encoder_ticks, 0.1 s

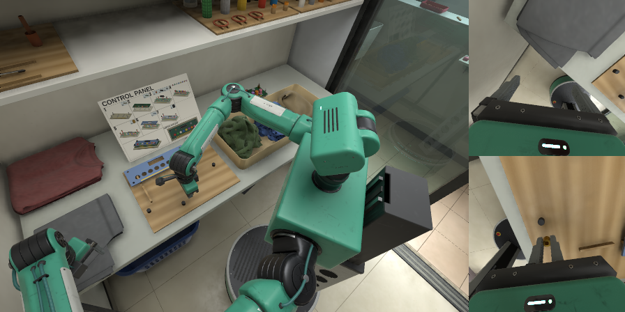R joints 91 12 -95 102 -90 85 33, 490 53 911, 0 0 -100, 84 -54 0, 15. L joints 117 64 -113 95 101 -90 29, 584 444 1021, 1 0 -100, 0 -100 0, 110. Torso joints 587. Base. Camera 180 417 1752, 20 -59 -78, -91 -40 6
3085,2190,967,3213,1025,3017,2419,15,3378,2779,760,3132,3198,1027,2374,110,587,0,0,2048

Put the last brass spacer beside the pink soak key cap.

3129,2212,1008,3215,1079,3059,2398,0,3378,2779,760,3132,3198,1027,2375,110,587,0,0,2048
